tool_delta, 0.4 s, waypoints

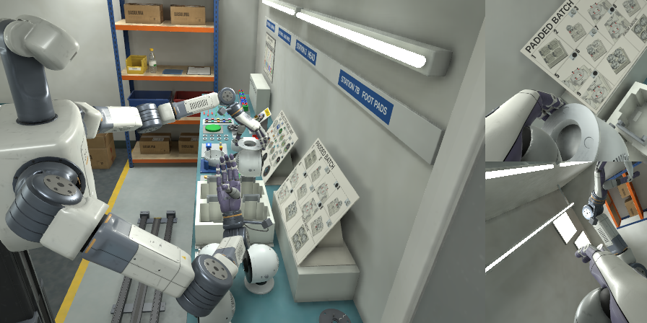R -31 493 891, -30 -95 -7, 5 -8 100, 96, tips 15 -37 106, 21 130 107, 4 130 108, -12 131 104, -30 124 84. L 55 599 1278, 6 100 -3, -95 6 30, 96, tips 10 12 122, 22 -106 124, 4 -102 126, -13 -99 122, -28 -113 96. Base. Camera 929, 2 47 88, 100 -4 0

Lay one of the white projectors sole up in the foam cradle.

R499500501500500500500t500500500i500500500m500500500r500500500l500501499 L497503621500500501491t499488502i500505501m500511501r501505501l500499498 B500500500
